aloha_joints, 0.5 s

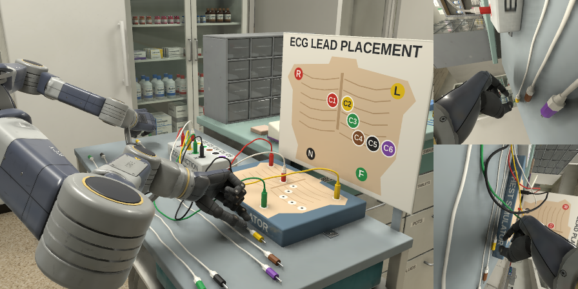R joints 67 77 -113 122 1 -63 22, 503 -265 39, 55 -61 -57, 74 67 0, 5, tips 15 33 124, 15 62 125, 7 44 74, -10 40 66, -21 39 59. L joints 57 82 -110 101 12 -84 42, 534 404 37, 5 82 -57, -100 3 -5, 5, tips 15 -32 124, 15 -61 125, 7 -43 74, -10 -40 66, -21 -39 60. Torso joints 526. Base. Camera 108 -844 422, 48 82 -31, 86 -51 -1
[0.997, 1.423, -1.912, 1.760, 0.213, -1.473, 0.732, 0.05, 0.015, -0.032, 0.124, 0.015, -0.061, 0.125, 0.007, -0.043, 0.074, -0.010, -0.040, 0.066, -0.021, -0.039, 0.060, 1.173, 1.336, -1.976, 2.130, 0.012, -1.095, 0.388, 0.05, 0.015, 0.033, 0.124, 0.015, 0.062, 0.125, 0.007, 0.044, 0.074, -0.010, 0.040, 0.066, -0.021, 0.039, 0.059, 0.526, 0.000, 0.000, 0.000]

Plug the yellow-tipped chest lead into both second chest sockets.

[0.998, 1.426, -1.913, 1.760, 0.217, -1.468, 0.732, 0.05, 0.015, -0.032, 0.124, 0.015, -0.061, 0.125, 0.007, -0.043, 0.074, -0.010, -0.040, 0.066, -0.021, -0.039, 0.060, 1.165, 1.318, -1.986, 2.092, -0.005, -1.071, 0.392, 0.05, 0.015, 0.032, 0.124, 0.016, 0.061, 0.125, 0.007, 0.044, 0.073, -0.010, 0.040, 0.066, -0.021, 0.039, 0.059, 0.526, 0.000, 0.000, 0.000]
